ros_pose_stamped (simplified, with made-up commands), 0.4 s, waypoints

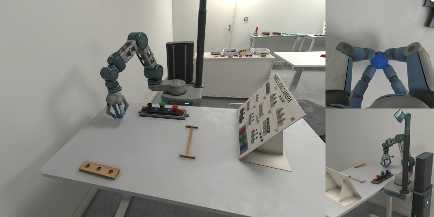R 452 -294 55, 0 -1 -100, 60 80 0, 31, tips 0 -26 155, 25 0 155, 0 24 155, -25 0 155. Base. Camera 1165 189 568, -82 -23 -52, -23 97 -7
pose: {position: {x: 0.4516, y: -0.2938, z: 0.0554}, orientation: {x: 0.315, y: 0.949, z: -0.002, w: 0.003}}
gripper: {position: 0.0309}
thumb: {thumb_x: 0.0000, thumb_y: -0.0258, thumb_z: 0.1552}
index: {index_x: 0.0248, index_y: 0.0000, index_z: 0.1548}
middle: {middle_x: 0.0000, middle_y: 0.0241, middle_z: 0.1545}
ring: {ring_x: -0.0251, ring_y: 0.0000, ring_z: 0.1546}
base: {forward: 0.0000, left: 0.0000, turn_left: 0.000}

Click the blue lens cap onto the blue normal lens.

pose: {position: {x: 0.3594, y: -0.1753, z: 0.1057}, orientation: {x: 0.276, y: 0.961, z: -0.001, w: 0.004}}
gripper: {position: 0.0164}
thumb: {thumb_x: 0.0000, thumb_y: -0.0162, thumb_z: 0.1515}
index: {index_x: 0.0090, index_y: 0.0000, index_z: 0.1476}
middle: {middle_x: 0.0000, middle_y: 0.0099, middle_z: 0.1481}
ring: {ring_x: -0.0093, ring_y: 0.0000, ring_z: 0.1475}
